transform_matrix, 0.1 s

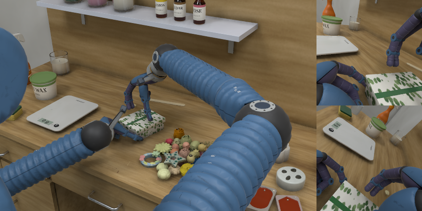R 835 263 76, -9 4 -100, 28 96 1, 90, tips 15 -10 143, 24 94 142, 7 96 143, -9 32 71. L 788 278 16, 79 -22 -58, -27 -96 0, 63, tips 14 13 141, 15 -95 142, 7 -35 75, -8 -32 66. Camera -115 -473 743, 72 50 -47, 56 -83 -3
right matrix: -0.957 0.276 -0.087 0.835 0.274 0.961 0.036 0.263 0.093 0.011 -0.996 0.076; gripper: 0.090; thumb: 0.015 -0.010 0.143; index: 0.024 0.094 0.142; middle: 0.007 0.096 0.143; ring: -0.009 0.032 0.071
left matrix: 0.554 -0.265 0.789 0.788 -0.155 -0.964 -0.216 0.278 0.818 -0.002 -0.576 0.016; gripper: 0.063; thumb: 0.014 0.013 0.141; index: 0.015 -0.095 0.142; middle: 0.007 -0.035 0.075; ring: -0.008 -0.032 0.066

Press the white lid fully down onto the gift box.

right matrix: -0.957 0.276 -0.088 0.833 0.274 0.961 0.034 0.261 0.094 0.008 -0.996 0.108; gripper: 0.103; thumb: 0.015 -0.018 0.142; index: 0.024 0.100 0.142; middle: 0.006 0.102 0.143; ring: -0.009 0.032 0.070
left matrix: 0.556 -0.265 0.788 0.787 -0.153 -0.964 -0.216 0.278 0.817 0.000 -0.577 0.017; thumb: 0.014 0.013 0.142; index: 0.015 -0.096 0.142
